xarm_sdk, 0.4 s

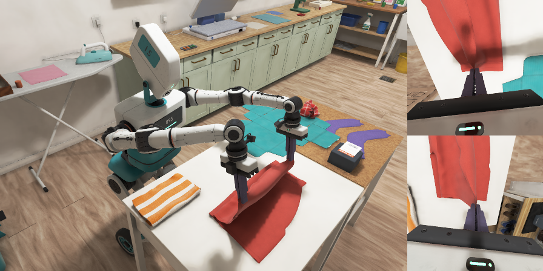R 650 -196 349, 27 -7 -96, 93 -24 28, 3. L 678 221 268, 19 -5 -98, -95 24 -20, 3. Base. Camera 903 -832 1099, -45 67 -59, 82 58 3
right.set_servo_cartesian([649.8, -195.5, 349.1, 163.7, -0.1, 75.7])
right.set_gripper_position(18)
left.set_servo_cartesian([678.4, 221.0, 268.3, -168.7, -0.1, -104.3])
left.set_gripper_position(21)
base.move(0.0, 0.0, 0.0)

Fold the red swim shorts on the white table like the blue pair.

right.set_servo_cartesian([687.8, -206.2, 301.7, 160.1, -0.2, 75.8])
right.set_gripper_position(20)
left.set_servo_cartesian([700.5, 215.6, 240.6, -165.6, 0.0, -104.3])
left.set_gripper_position(0)
